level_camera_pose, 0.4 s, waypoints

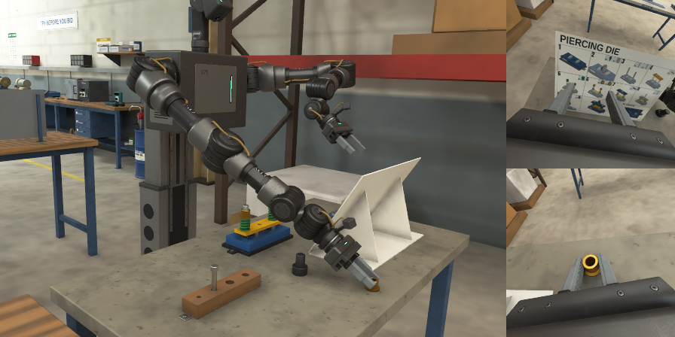R 314 484 1000, 71 57 -43, -52 0 -86, 27. L 359 227 1454, 61 57 -55, -67 0 -74, 60. Camera 506, 1 21 98, 100 -4 0
R578621500571557457448500414027 L590557614561557445433500426060

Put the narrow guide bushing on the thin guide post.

R578619500571557457448500414016
